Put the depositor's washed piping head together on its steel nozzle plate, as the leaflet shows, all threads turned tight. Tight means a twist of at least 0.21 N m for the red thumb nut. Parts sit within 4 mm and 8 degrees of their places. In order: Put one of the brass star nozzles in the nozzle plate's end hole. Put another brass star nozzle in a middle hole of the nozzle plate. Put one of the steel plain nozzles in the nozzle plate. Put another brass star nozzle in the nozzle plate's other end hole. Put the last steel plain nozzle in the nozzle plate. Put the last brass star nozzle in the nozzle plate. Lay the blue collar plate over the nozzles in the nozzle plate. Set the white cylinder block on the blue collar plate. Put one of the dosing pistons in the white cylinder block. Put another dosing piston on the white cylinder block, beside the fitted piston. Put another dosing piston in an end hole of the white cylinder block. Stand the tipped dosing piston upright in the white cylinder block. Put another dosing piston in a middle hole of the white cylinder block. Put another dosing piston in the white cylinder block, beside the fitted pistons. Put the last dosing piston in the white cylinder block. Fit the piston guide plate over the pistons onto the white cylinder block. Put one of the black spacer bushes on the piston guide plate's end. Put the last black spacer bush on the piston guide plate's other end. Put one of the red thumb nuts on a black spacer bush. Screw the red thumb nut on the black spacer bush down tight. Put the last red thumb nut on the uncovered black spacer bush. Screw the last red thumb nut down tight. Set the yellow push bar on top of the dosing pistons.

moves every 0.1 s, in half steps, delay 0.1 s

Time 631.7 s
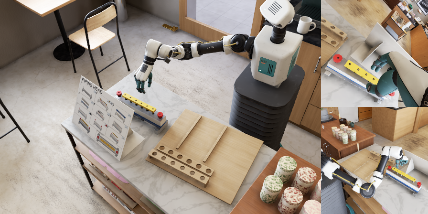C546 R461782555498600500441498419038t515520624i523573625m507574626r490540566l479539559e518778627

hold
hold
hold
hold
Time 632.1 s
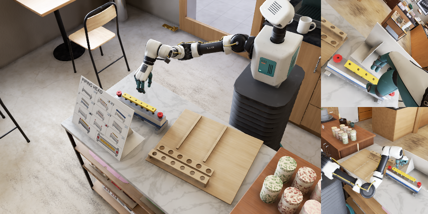C546 R461782555498600500441498419038t515520624i523573625m507574626r490540566l479539559e518778627

done
